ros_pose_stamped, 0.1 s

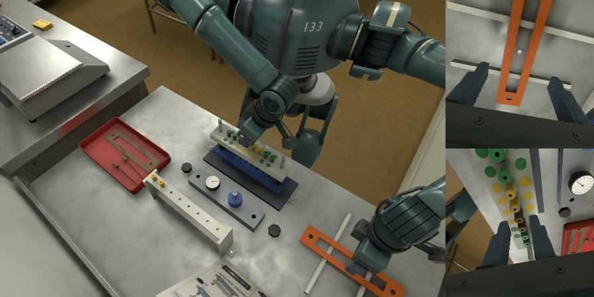R 343 0 176, -7 -34 -94, 98 -19 -1, 26. L 479 340 102, 1 -2 -100, 98 -19 1, 79. Base. Camera 741 172 730, -49 -32 -81, -47 88 -6
right_pose: {position: {x: 0.3426, y: -0.0002, z: 0.1758}, orientation: {x: 0.759, y: 0.627, z: -0.137, w: 0.108}}
right_gripper: {position: 0.0264}
left_pose: {position: {x: 0.4793, y: 0.3399, z: 0.1016}, orientation: {x: 0.772, y: 0.636, z: -0.003, w: 0.008}}
left_gripper: {position: 0.0788}
base: {forward: 0.0000, left: 0.0000, turn_left: 0.000}

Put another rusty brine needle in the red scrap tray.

right_pose: {position: {x: 0.3421, y: -0.0038, z: 0.1684}, orientation: {x: 0.751, y: 0.625, z: -0.165, w: 0.134}}
left_pose: {position: {x: 0.4795, y: 0.3399, z: 0.1015}, orientation: {x: 0.772, y: 0.636, z: -0.003, w: 0.008}}
base: {forward: -0.0001, left: 0.0002, turn_left: 0.000}
